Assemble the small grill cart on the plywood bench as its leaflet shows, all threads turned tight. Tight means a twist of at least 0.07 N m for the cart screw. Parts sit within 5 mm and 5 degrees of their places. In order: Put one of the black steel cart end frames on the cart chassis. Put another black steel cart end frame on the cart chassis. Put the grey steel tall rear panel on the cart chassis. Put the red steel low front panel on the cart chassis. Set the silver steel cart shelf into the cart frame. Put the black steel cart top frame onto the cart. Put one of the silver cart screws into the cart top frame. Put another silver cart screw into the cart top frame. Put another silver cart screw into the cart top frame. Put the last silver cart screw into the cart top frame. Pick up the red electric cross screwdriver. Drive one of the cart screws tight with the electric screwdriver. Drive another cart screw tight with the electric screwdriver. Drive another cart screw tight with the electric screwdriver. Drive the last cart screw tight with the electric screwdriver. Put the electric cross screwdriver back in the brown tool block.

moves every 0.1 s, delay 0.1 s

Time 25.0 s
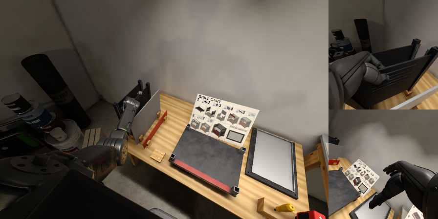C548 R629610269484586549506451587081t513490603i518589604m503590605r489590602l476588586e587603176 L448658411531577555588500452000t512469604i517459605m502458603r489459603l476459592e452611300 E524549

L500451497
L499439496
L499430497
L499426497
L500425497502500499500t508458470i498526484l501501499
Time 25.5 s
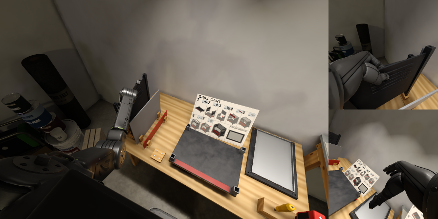C548 R629610269484586549506451587081t513490603i518589604m503590605r489590602l476588586e587603176 L448637412530577556588500452000t513468604i517457605m502459603r490460602l477461591e450612300 E524549

L498424495503500499500
L497423492504500498500e497493509
L495424489505500497500e496493509
L494425487506500496500e496492510
L493425487507500496500e497490512
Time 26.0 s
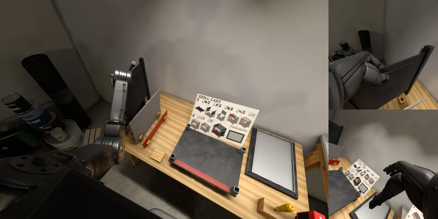C548 R629610269484586549506451587081t513490603i518589604m503590605r489590602l476588586e587603176 L447611410531575558588500452000t513468604i517457605m502459603r490460602l477461591e450610302 E524549

L493426486507500496500
L494430487507500497500e506487515
L495438489507500497500e528486515
L496453491e538487513
Le533491508
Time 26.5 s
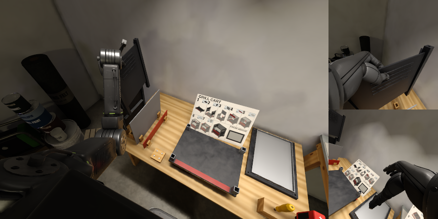C548 R629611269484586549506451587081t513490603i518589604m503590605r489590602l476588586e587603176 L445585406534569564588500452000t513468604i517457605m502459603r490460602l477461591e451606308 E524549

hold
hold
Li498527483m503509494r501506497
hold
hold
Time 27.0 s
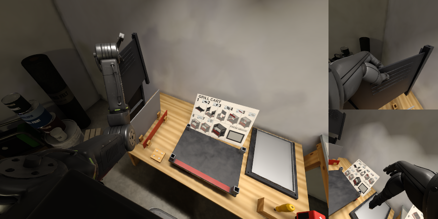C548 R629610269484586549506451587081t513490603i518589604m503590605r489590602l476588586e587603176 L445581405534568564588500452000t513468604i517457605m502459603r489460602l477461591e459603310 E524549

B500497500
B499492501
B498486502
B497481503
Lt507459471 B496475504
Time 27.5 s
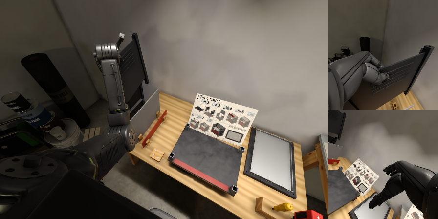C548 R630610269484586549506451587081t513490603i518589604m503590605r489590602l476588586e587603176 L445581405535568564588500453000t513468604i517458605m502459603r489460602l477461591e459603310 E524549

B495469505
L501495496502500498500 B494463506
B493458506
B493454507
B493450508
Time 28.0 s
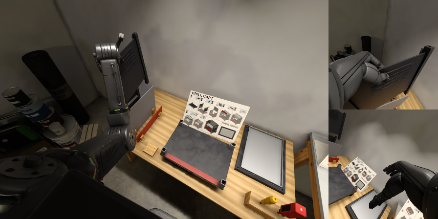C548 R629610269484586549506451587081t513490603i518589604m503590605r489590602l476588586e585603177 L445581405535568565588500452000t512468604i517458605m502459603r489460602l477461591e458603311 E524549

B492446508
B491442509
B491438509
B490436510
B490434510
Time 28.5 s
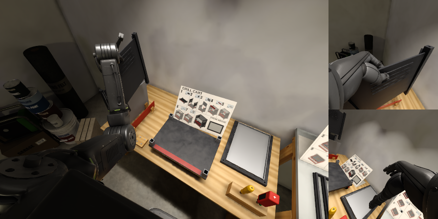C548 R629610269484586549506451587081t513490603i518589604m503590605r489590602l476588586e584603178 L445581405535567565588500453000t512468604i517458605m502459603r489460602l477461591e457603312 E524549

B490432510
B490430510
B489430511
B490430511
B490430511
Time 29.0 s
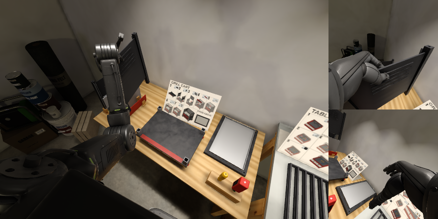C548 R629611269484586549506451587081t513490603i518589604m503590605r489590602l476588586e584603178 L445581405535568565588500453000t512468604i517458605m502459603r489460602l477461591e456603312 E524549

B490430510
B489431510
B490433510
B490435510
B491438510
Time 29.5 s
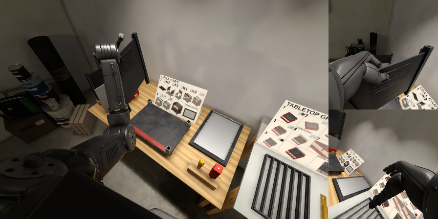C548 R629611269484586549506451587081t513490603i518589604m503590605r489590602l476588586e584603178 L445581405535567565588500453000t512468604i517458605m502459603r489460602l477461591e456603312 E524549

Lt506459472m503510494 B491441509
B492445508
B492449508
L498497498 B493453507
B494458506
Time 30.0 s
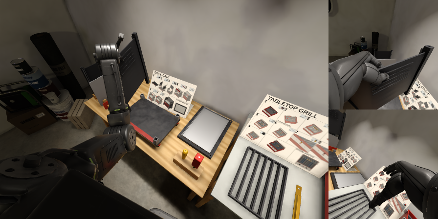C548 R629611269483585549506451587081t513490603i518589604m503590605r489590602l476588586e586603177 L445581405535568565588500453000t512468604i517458605m502459603r489460602l477461591e459603310 E524549

B494463505
B495468505
B496473505
B497479504
B497485502
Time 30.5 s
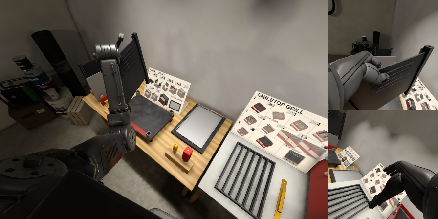C548 R629611270483585549506451587081t513490603i518589604m503590605r489590602l476588586e585603177 L445581405535567565588500453000t512468604i517458605m502459603r489461602l477461591e458603311 E524549

B498491501
hold
hold
hold
hold
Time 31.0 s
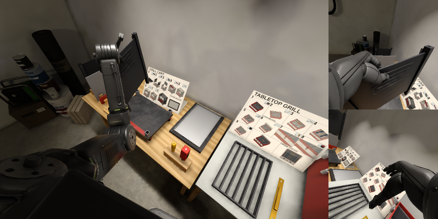C548 R629610269484586549506451587081t513490603i518589604m503590605r489590602l476588586e587603176 L445581405535568565588500453000t512468604i517458605m502459603r489460602l477461591e459603310 E524549

hold
hold
L511505495501503501500i498528482m502510494l499500500
L522515495500505502500
L536527495499508504500
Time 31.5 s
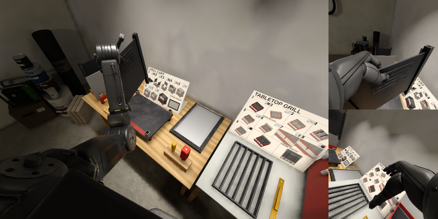C548 R629610269484586549506451587081t513490603i518589604m503590605r489590602l476588586e587603176 L446582405535568564587501451000t512468604i517458605m503459603r489460602l477461591e459603310 E524549

L545534494499510505500m500508496r502507497
L551538494499512506500
L553539493499513506500
L553540493499513507500m503510493r502505497l501500500
L552540492499513506500e501511484
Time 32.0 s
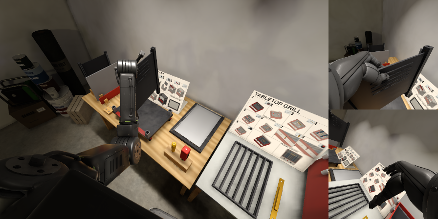C548 R629611269484586549506451587081t513490603i518589604m503590605r489590602l476588586e587603176 L464597404538573557579506439000t512469604i517458605m502459604r488461602l477461591e464609302 E524549

L548541493499512506500e486510489
L543542494499510505500m502509495e474508495
L530542495499508503500e467505499
L517539495499505502500e466503501
L506535496e469501502
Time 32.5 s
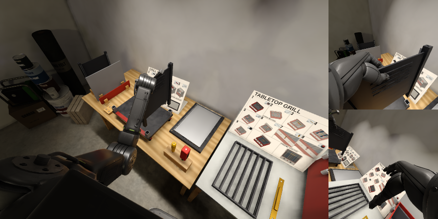C548 R629611269484586549506451587081t513490603i518589604m503590605r489590602l476588586e587603176 L482615402539577550569511429000t512469604i517458605m503459603r489461602l478461591e459613297 E524549

L500530496e474500502
L498519497e483499502
L497509498
hold
hold
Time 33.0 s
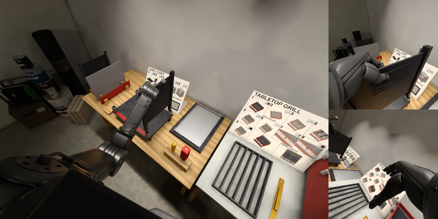C548 R629611269484586549506451587081t513490603i518589604m503590605r489590602l476588586e587603176 L484626402539578549568511428000t512469604i517458605m503459604r489462602l478461591e450614297 E524549

hold
hold
hold
L499495497
L499494497
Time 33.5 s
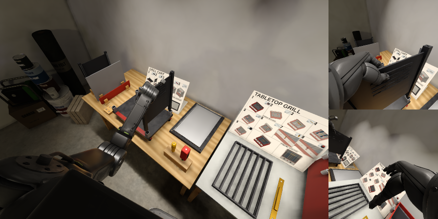C548 R629611269484586549506451587081t513490603i518589604m503590605r489590602l476588586e587603176 L484626402539578549568511428000t512469604i517458605m503459604r489462602l478461591e450614297 E524549

hold
hold
hold
L499499497
L500502496501499499500
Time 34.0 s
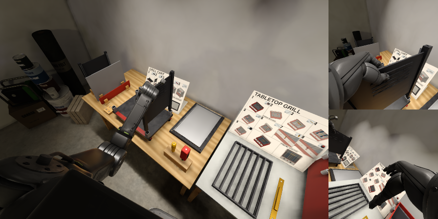C548 R629611269484586549506451587081t513490603i518589604m503590605r489590602l476588586e587603176 L484625402539578549568511428000t512469604i517458605m503459604r489462602l478461591e450614297 E524549

L500504496
L500504497
hold
L499500498
L499499498
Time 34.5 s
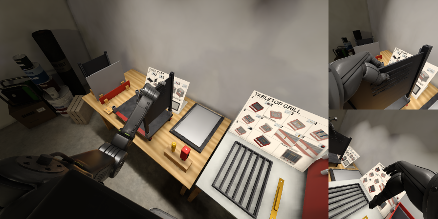C548 R629611269484586549506451587081t513490603i518589604m503590605r489590602l476588586e587603176 L484628401539578549569511428000t512469604i517458605m503459604r489462602l478461591e450615296 E524549

hold
L499498498
L500498498
L500498498
L501498498
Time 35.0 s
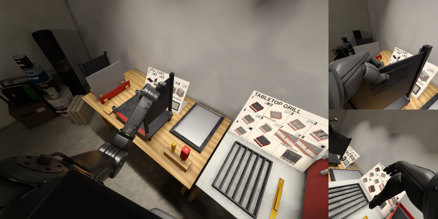C548 R629611269484586549506451587081t513490603i518589604m503590605r489590602l476588586e587603176 L484629402539578549569511428000t512469604i517458605m503459604r489461602l478461591e450615296 E524549

L500498499
L499498499
L498499499
L498500499
L498500498500500500500
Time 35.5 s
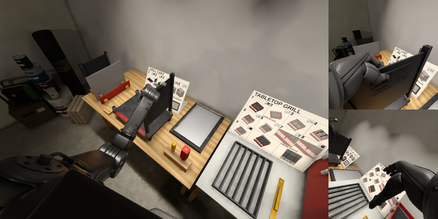C548 R629611269484586549506451587081t513490603i518589604m503590605r489590602l476588586e587603176 L484630402539578549569511428000t512469604i517458605m503459604r489462602l478461591e451615296 E524549

L499502498
L500503498
L501504499
L501505499
L500506500
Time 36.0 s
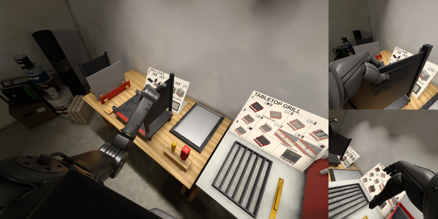C548 R629611270484585549506451587081t513490603i518589604m503590605r489590602l476588586e587603178 L484630402539578549569511428000t513469604i517458605m503459603r489462602l478461591e451615297 E524549

L500506501
Lt505459472i498529481m502509494r502504498
hold
hold
Lm502510493
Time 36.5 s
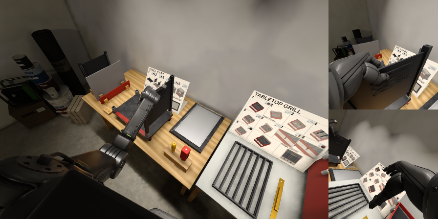C548 R629611269484586549506451587081t513490603i518589604m503590605r489590602l476588586e587603176 L484634402539579548569510428000t512469604i517458605m502460603r490461602l478461591e451615295 E524549

hold
hold
Lt508457469i498525485m500507495
hold
hold
